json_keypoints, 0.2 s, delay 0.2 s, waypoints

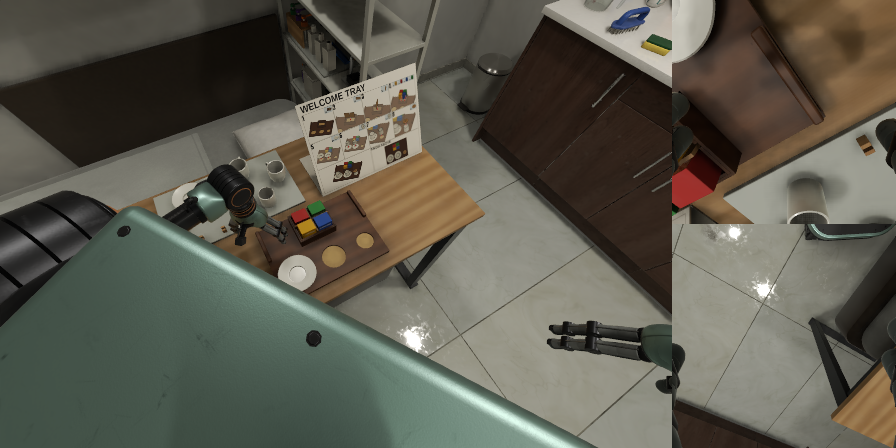R 314 -325 340, 0 0 -100, 0 100 0, 126, tips 0 -75 146, 12 74 147, -12 74 147. L 322 379 103, 5 2 -100, -31 95 0, 121, tips 0 70 145, 12 -68 147, -12 -69 146. Base. Camera 110 30 802, 42 22 -88, 46 -89 0
{"right": {"points": [314.6, -325.3, 460.1, 314.3, -398.2, 340.1, 314.2, -252.1, 340.2], "thumb": [0.0, -74.9, 145.6], "index": [11.5, 73.6, 146.7], "middle": [-11.5, 73.6, 146.7]}, "left": {"points": [316.1, 376.5, 223.1, 299.7, 445.6, 103.4, 344.1, 311.6, 103.2], "thumb": [0.0, 69.9, 145.2], "index": [11.5, -68.2, 146.9], "middle": [-11.5, -68.6, 146.2]}, "base": [0.0, 0.0, 0.000]}

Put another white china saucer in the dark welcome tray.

{"right": {"points": [314.4, -325.8, 460.1, 314.1, -398.9, 340.1, 314.1, -252.8, 340.1]}, "left": {"points": [329.0, 476.5, 223.8, 314.9, 546.0, 104.0, 362.0, 413.1, 104.3], "thumb": [0.0, 70.2, 145.3], "index": [11.5, -68.1, 146.9]}, "base": [0.7, -0.5, 0.000]}
